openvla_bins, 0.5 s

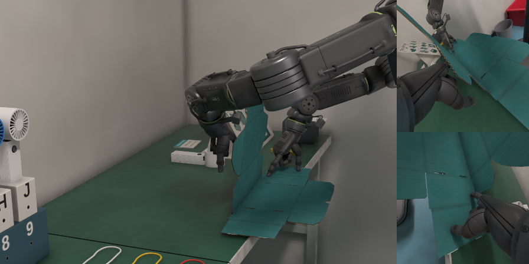R 273 112 1875, 24 91 33, -88 35 -33, 43, tips 20 20 105, 23 120 82, 4 30 61, -8 28 56, -17 28 52. L 62 80 1513, -4 99 16, -45 12 -88, 50, tips 16 -13 105, 22 -121 81, 4 -30 61, -7 -28 56, -16 -28 53. Base. Camera 1369, -1 -97 -24

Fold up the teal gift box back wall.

128 128 128 128 128 128 88 128 128 128 127 128 128 128 128 128 128 128 128 128 128 128 179 153 113 104 108 134 164 128 128 128 130 125 123 128 128 128 128 128 128 128 128 128 128 128 128
